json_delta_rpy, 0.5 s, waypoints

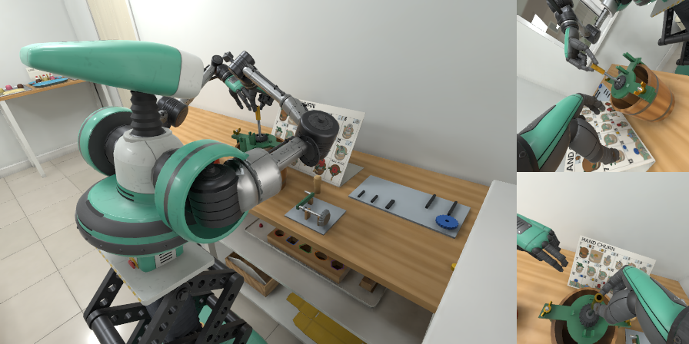R 532 116 330, 7 35 -93, 99 -17 1, 5, tips 16 33 125, 16 60 126, 7 45 63, -10 43 56, -22 42 51. L 628 285 277, 23 -29 -93, 27 94 -23, 76, tips 16 -1 124, 24 -93 126, 6 -92 125, -10 -40 66, -21 -39 60. Base. Camera -188 -598 669, 59 62 -52, 68 -73 -9

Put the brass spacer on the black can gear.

{"right": {"position": {"x": 0.5, "y": -1.0, "z": -20.3}, "grip": 0.00, "thumb": {"thumb_x": 0.6, "thumb_y": 10.8, "thumb_z": -3.0}, "index": {"index_x": 1.8, "index_y": -11.6, "index_z": -3.8}, "ring": {"ring_x": -0.1, "ring_y": 0.3, "ring_z": -0.3}, "little": {"little_x": 0.4, "little_y": 0.0, "little_z": 0.1}}, "left": {"position": {"x": -0.1, "y": 0.0, "z": 0.4}, "thumb": {"thumb_x": 0.0, "thumb_y": -0.3, "thumb_z": 0.0}, "middle": {"middle_x": 0.0, "middle_y": -0.3, "middle_z": 0.0}, "ring": {"ring_x": -0.1, "ring_y": -0.1, "ring_z": 0.1}, "little": {"little_x": 0.3, "little_y": 0.1, "little_z": -0.1}}, "base": {"forward": -0.1, "left": -0.1, "turn_left": 0.0}}
